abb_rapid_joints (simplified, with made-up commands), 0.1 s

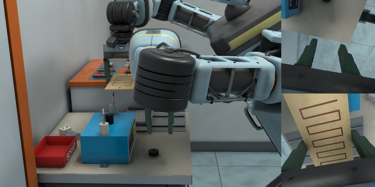R joints 145 27 -98 104 -70 88 -15, 471 -84 983, 1 0 -100, 100 1 1, 85. L joints 133 47 -91 137 101 -88 1, 346 164 915, 0 -1 -100, -100 -1 0, 43. Torso joints 341. Base. Camera 291 1144 1290, 10 -96 -27, -100 -9 -4
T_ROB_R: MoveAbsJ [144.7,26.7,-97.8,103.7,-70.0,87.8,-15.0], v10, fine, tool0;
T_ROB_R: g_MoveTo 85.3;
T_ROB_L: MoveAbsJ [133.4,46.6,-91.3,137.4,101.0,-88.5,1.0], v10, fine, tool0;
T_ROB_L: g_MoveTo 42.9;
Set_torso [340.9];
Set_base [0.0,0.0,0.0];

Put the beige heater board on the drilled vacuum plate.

T_ROB_R: MoveAbsJ [145.1,34.4,-97.5,109.5,-70.4,89.2,-16.6], v400, fine, tool0;
T_ROB_R: g_MoveTo 75.3;
Set_base [0.1,0.0,0.0];
